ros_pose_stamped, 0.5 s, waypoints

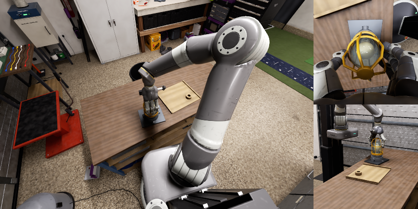R 491 61 167, 0 0 -100, -100 2 0, 103, tips 0 -65 176, 30 53 178, 0 61 178, -30 54 178. Camera 11 139 838, 57 -14 -81, -25 -97 0
pose: {position: {x: 0.4913, y: 0.0608, z: 0.1670}, orientation: {x: -0.701, y: 0.713, z: 0.001, w: 0.000}}
gripper: {position: 0.1025}
thumb: {thumb_x: 0.0000, thumb_y: -0.0646, thumb_z: 0.1757}
index: {index_x: 0.0303, index_y: 0.0534, index_z: 0.1780}
middle: {middle_x: 0.0000, middle_y: 0.0613, middle_z: 0.1785}
ring: {ring_x: -0.0303, ring_y: 0.0537, ring_z: 0.1779}

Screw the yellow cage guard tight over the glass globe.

pose: {position: {x: 0.4906, y: 0.0600, z: 0.1586}, orientation: {x: -0.701, y: 0.714, z: 0.001, w: 0.000}}
gripper: {position: 0.0880}
thumb: {thumb_x: 0.0000, thumb_y: -0.0536, thumb_z: 0.1764}
index: {index_x: 0.0303, index_y: 0.0468, index_z: 0.1778}
middle: {middle_x: 0.0000, middle_y: 0.0577, middle_z: 0.1780}
ring: {ring_x: -0.0303, ring_y: 0.0472, ring_z: 0.1778}
